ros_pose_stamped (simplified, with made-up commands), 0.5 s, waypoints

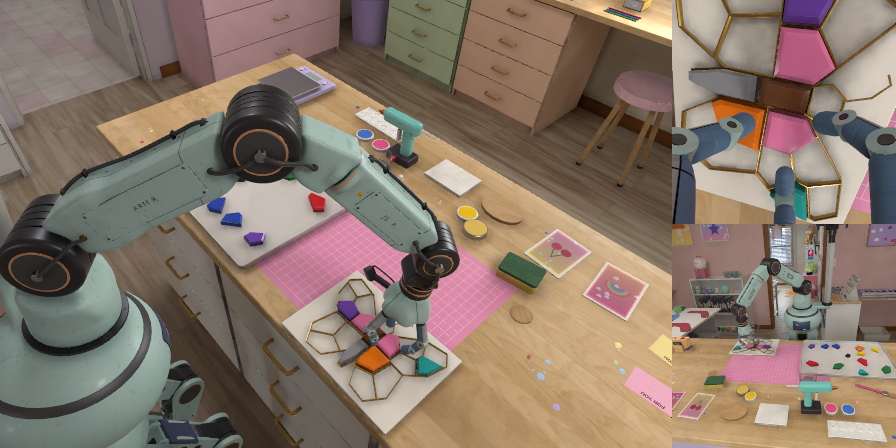R 401 -338 47, -18 8 -98, 92 -32 -20, 56, tips 0 -35 147, 31 18 147, -31 19 146. Base. Camera -37 -645 891, 47 52 -71, 75 -66 2
pose: {position: {x: 0.4008, y: -0.3377, z: 0.0466}, orientation: {x: -0.812, y: -0.575, z: 0.052, w: 0.085}}
gripper: {position: 0.0557}
thumb: {thumb_x: 0.0000, thumb_y: -0.0354, thumb_z: 0.1468}
index: {index_x: 0.0314, index_y: 0.0175, index_z: 0.1469}
middle: {middle_x: -0.0310, middle_y: 0.0188, middle_z: 0.1463}
base: {forward: 0.0000, left: 0.0000, turn_left: 0.000}

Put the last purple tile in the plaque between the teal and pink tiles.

pose: {position: {x: 0.3907, y: -0.2281, z: 0.0620}, orientation: {x: -0.646, y: -0.760, z: 0.054, w: 0.050}}
gripper: {position: 0.0570}
thumb: {thumb_x: 0.0000, thumb_y: -0.0362, thumb_z: 0.1468}
index: {index_x: 0.0314, index_y: 0.0182, index_z: 0.1468}
middle: {middle_x: -0.0308, middle_y: 0.0182, middle_z: 0.1463}
base: {forward: 0.0000, left: -0.0002, turn_left: 0.000}
